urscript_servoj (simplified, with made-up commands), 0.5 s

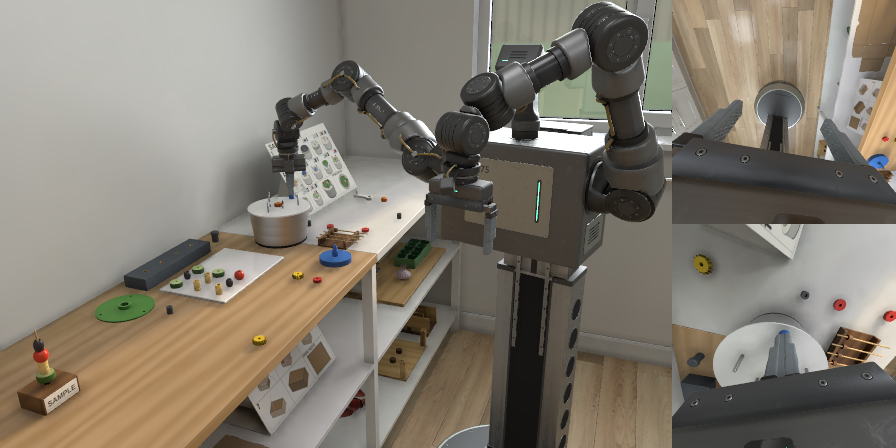R joints 29 127 -85 77 -46 41 16, 25 -822 141, 0 0 -100, -68 73 0, 0. L joints 154 -2 -138 105 -26 52 -162, 454 54 300, 0 0 -100, 0 -100 0, 110. Torso joints 725. Base. Camera 1425 589 743, -71 -62 -34, -64 76 -4
right: servoj([0.5034, 2.2167, -1.4867, 1.3487, -0.8024, 0.7219, 0.2794])
right: rq_move(255)
left: servoj([2.6925, -0.0270, -2.4099, 1.8261, -0.4550, 0.9042, -2.8205])
left: rq_move(0)
set_torso([0.725])
set_base([0.000, 0.000, 0.0000])

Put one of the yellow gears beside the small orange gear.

right: servoj([0.4914, 2.2222, -1.4786, 1.3422, -0.8077, 0.7361, 0.2740])
set_base([0.000, 0.000, 0.0005])
